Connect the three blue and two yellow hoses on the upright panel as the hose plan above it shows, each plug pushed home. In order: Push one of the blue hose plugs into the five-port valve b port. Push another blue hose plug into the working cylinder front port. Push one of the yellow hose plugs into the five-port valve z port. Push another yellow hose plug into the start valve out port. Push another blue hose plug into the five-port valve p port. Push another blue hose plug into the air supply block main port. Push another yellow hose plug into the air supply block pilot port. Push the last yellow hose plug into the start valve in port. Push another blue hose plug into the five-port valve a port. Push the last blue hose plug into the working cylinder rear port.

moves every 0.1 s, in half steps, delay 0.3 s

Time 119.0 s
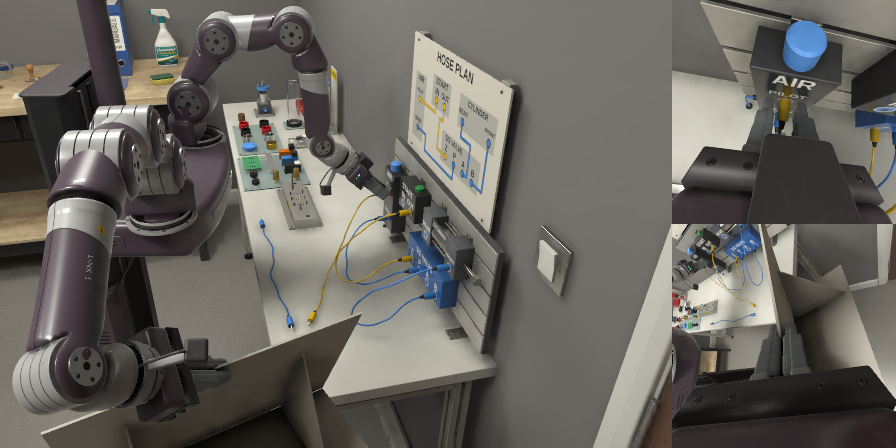C531 R464633382548562562539549422007e426572409 L530673583571569517524500403027e475566574

L463466493498502500500
L450452483498510500500
L446444474500520500500
L443442457500532500500
L442448439500540500500
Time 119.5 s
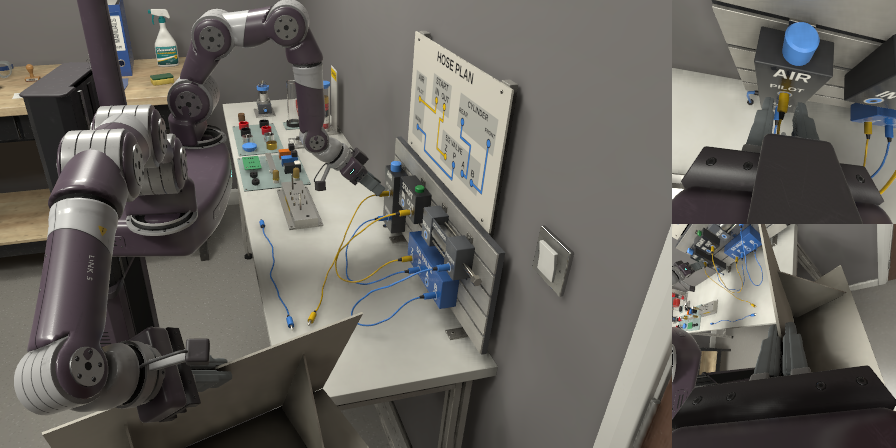C531 R464634382548562562539549422007e426572409 L526668582571569515522499402027e472562573

L449464425500546500500
L458480417500550500500
L462492408500550500500
L462498397498550500500
L461500393498550500500
